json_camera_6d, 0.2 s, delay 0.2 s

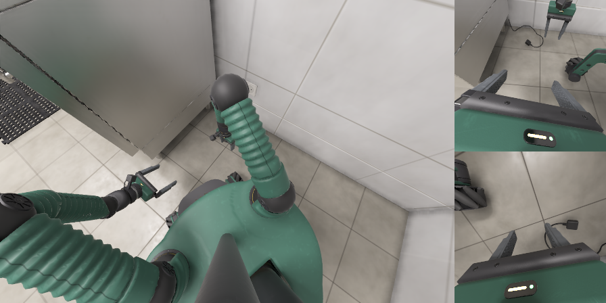R 2 -44 929, 6 38 92, -73 -62 30, 70. L -300 115 736, 44 -29 85, 75 63 -18, 110. Base. Camera 984, 0 -42 -91
{"right": {"position": [0.002, -0.044, 0.929], "rotation": [-0.684, 0.687, -0.245, -0.728, -0.616, 0.302], "gripper": 0.070}, "left": {"position": [-0.300, 0.115, 0.736], "rotation": [0.487, -0.719, -0.495, 0.755, 0.632, -0.175], "gripper": 0.110}, "base": [0.000, 0.000, 0.000]}

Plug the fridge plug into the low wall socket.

{"right": {"position": [-0.004, -0.066, 0.955], "rotation": [-0.867, 0.491, -0.086, -0.491, -0.811, 0.317], "gripper": 0.070}, "left": {"position": [-0.300, 0.115, 0.736], "rotation": [0.487, -0.719, -0.497, 0.755, 0.632, -0.175], "gripper": 0.110}, "base": [0.000, 0.000, 0.000]}
